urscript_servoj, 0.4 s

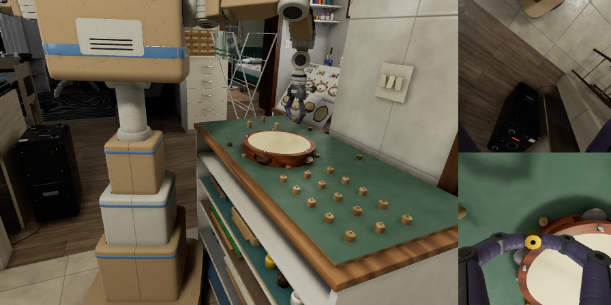R joints 74 123 -108 105 -58 0 -128, 38 -624 970, 0 -1 -100, -94 -33 1, 12, tips 0 -16 130, 0 12 131. L joints 99 55 -116 133 -73 -9 137, 265 319 1004, 0 0 -100, -87 49 0, 126, tips 0 101 126, 0 -101 129. Torso joints 641. Base. Camera -1025 -331 1290, 92 -3 -40, -2 -100 3
servoj([1.2962, 2.1421, -1.8842, 1.8353, -1.0051, 0.0006, -2.2391]) # right
rq_move(230) # right
set_thumb([0.000, -0.016, 0.130]) # right
set_index([0.000, 0.012, 0.131]) # right
servoj([1.7266, 0.9536, -2.0203, 2.3220, -1.2670, -0.1535, 2.3824]) # left
rq_move(0) # left
set_thumb([0.000, 0.101, 0.126]) # left
set_index([0.000, -0.101, 0.129]) # left
set_torso([0.641])
set_base([0.000, 0.000, 0.0000])

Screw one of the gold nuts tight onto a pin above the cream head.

servoj([1.2262, 2.2358, -1.9303, 2.1835, -0.9221, -0.1647, -2.7628]) # right
rq_move(255) # right
set_thumb([0.000, -0.007, 0.124]) # right
set_index([0.000, -0.003, 0.122]) # right
servoj([1.7319, 0.9538, -2.0183, 2.3247, -1.2702, -0.1479, 2.3856]) # left
set_thumb([0.000, 0.102, 0.126]) # left
set_base([0.000, 0.000, 0.0003])
